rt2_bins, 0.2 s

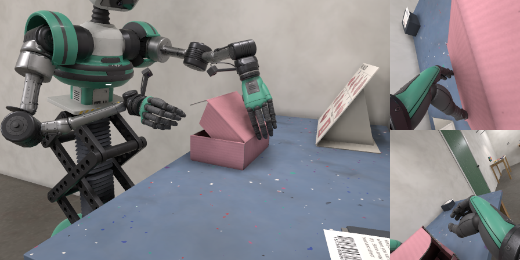R 555 -149 925, 94 25 -23, 31 -91 27, 13, tips 15 32 125, 21 60 126, 4 61 125, -13 61 122, -27 63 109. L 687 67 878, 6 50 -86, -54 74 40, 96, tips 14 10 123, 21 -106 124, 4 -106 125, -13 -107 121, -28 -104 102. Base. Camera 1051 -776 1089, -56 79 -25, 82 58 1

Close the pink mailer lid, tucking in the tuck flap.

0 122 129 132 90 140 119 244 128 130 128 128 125 128 128 125 128 128 125 128 128 124 128 128 129 128 127 126 128 0 129 128 129 127 128 128 128 128 128 128 128 128 128 128 128 128 128 128
